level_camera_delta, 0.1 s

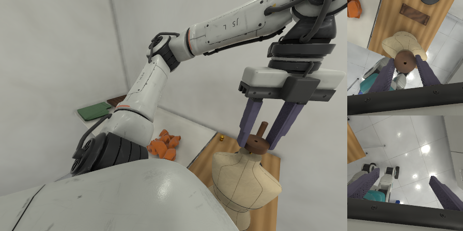R 352 191 -256, 0 100 0, 34 0 -94, 128. L 199 196 211, 0 100 0, 99 0 -15, 53. Base. Head 70 30. Camera 566, 0 50 86, 100 0 0

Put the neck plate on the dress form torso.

R500500500 L500505500500500500490 B500500500 E500500
